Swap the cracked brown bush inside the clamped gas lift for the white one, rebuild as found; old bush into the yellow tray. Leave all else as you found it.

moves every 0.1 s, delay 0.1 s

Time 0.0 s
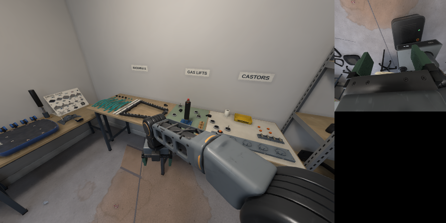C530 R492610327501600500600499498094e540545260

hold
R500498500
R500492500e500492500
R500485500e500484500
R500479500e500480500
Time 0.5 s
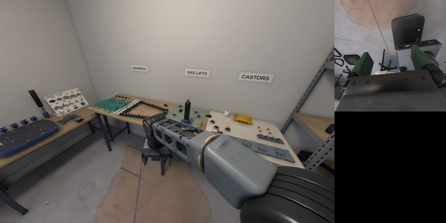C530 R492610327501600500600499498094e540546259

R500475500e500480499
R500475500e501480499
R500479500e500480500
R500481500e500480500
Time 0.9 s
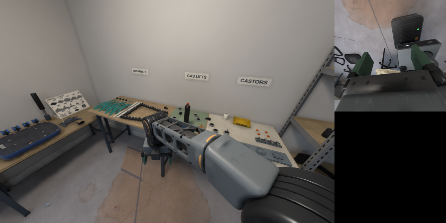C530 R492608327500600500600500498094e541546259

R500481500e500480500
R500480500e500480500
R500480500e500480500
R500481500e500480500
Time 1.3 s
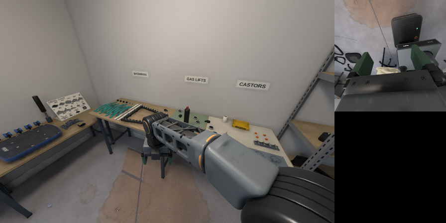C530 R492608327500600500600500498094e541546259

R501481500e500480500
R501483500e500480500
R500488500e499482501
hold
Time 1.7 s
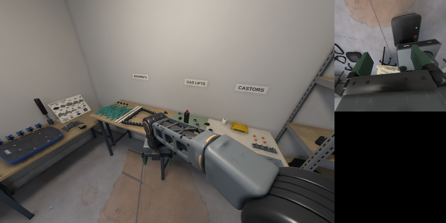C530 R492609327501600500600499498094e541546259

hold
hold
hold
hold
B501500499
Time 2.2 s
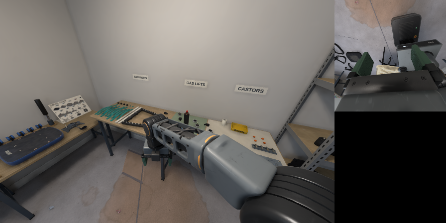C530 R492610327501600500600499498094e540545260

B508500490
B519500475
R501501503 B532499457
B541498444
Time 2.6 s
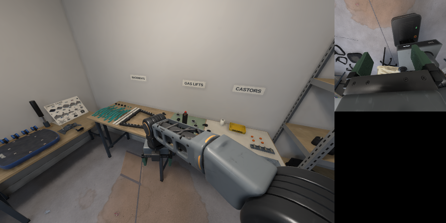C530 R492610327501600500600499498094e541545260

B548497436
R501500501 B551497434
B552497435
B548497439
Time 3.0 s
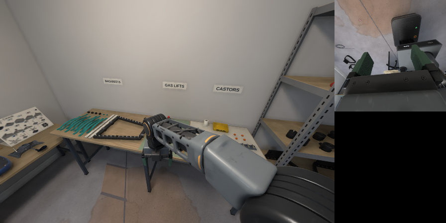C530 R492610327501600500600499498094e541545260

B541498448
B532499461
B520499476
B509499490
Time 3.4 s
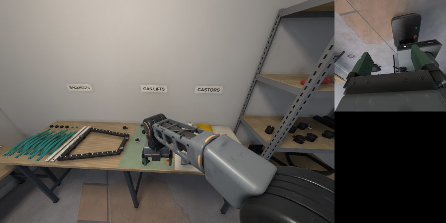C530 R492611327500600499600500498094e540545259

R499499497 B508500499
R499499498 B519500502
B533500501
B545500500
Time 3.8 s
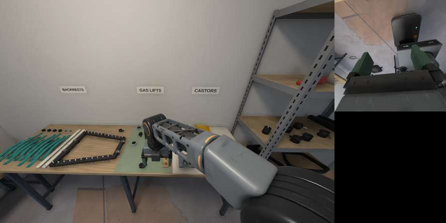C530 R492610327500600500600500498094e541545261

B553500500
B558500500
B561500500
B561500500
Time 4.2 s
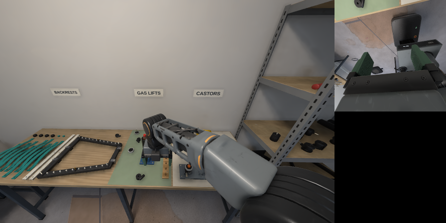C530 R492610327501600500600499498094e540545260

B556500499
B549500499
B539500500
B527500500
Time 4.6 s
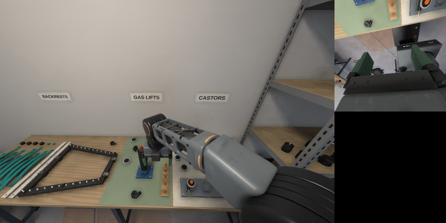C530 R492610327501600499600499498094e540545259

B513500500
hold
hold
hold
